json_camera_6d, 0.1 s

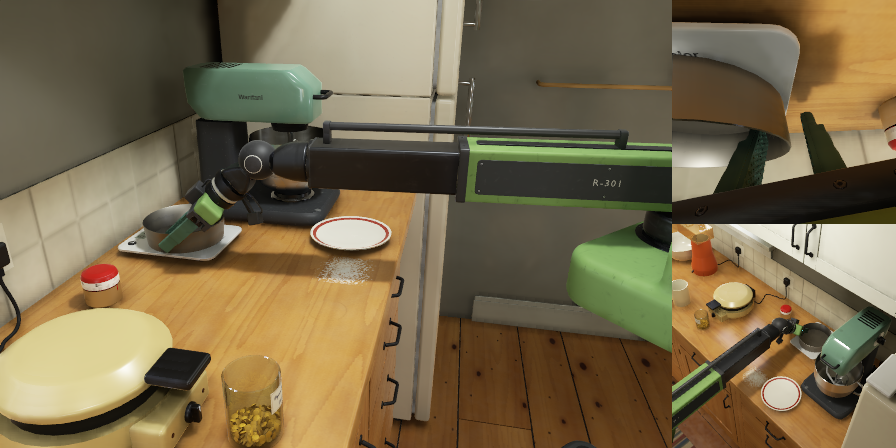R -333 30 1079, -74 58 34, -1 49 -87, 36. Camera 1417, -1 -92 -39
{"arm": {"position": [-0.333, 0.030, 1.079], "rotation": [0.671, 0.650, 0.358, -0.014, 0.493, -0.870], "gripper": 0.036}}

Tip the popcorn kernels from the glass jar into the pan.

{"arm": {"position": [-0.333, 0.030, 1.079], "rotation": [0.669, 0.651, 0.358, -0.014, 0.493, -0.870], "gripper": 0.036}}
